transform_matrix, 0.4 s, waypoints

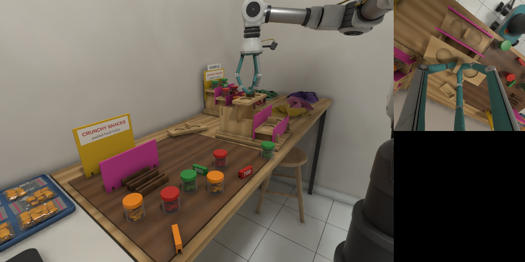R 463 -366 199, 0 -2 -100, -5 100 -2, 7, tips 0 -16 199, 6 4 197, -6 4 197. Base. Camera 73 414 370, 62 -70 -36, -76 -65 -6
matrix: -0.999 -0.049 0.004 0.463 -0.049 0.999 -0.018 -0.366 -0.004 -0.018 -1.000 0.199; gripper: 0.007; thumb: 0.000 -0.016 0.199; index: 0.006 0.004 0.197; middle: -0.006 0.004 0.197
base: 0.000 0.000 0.000

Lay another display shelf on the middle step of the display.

matrix: -0.998 -0.057 0.001 0.453 -0.057 0.998 -0.024 -0.385 0.000 -0.024 -1.000 0.186; gripper: 0.000; thumb: 0.000 0.002 0.193; index: 0.002 -0.009 0.194; middle: -0.002 -0.009 0.193
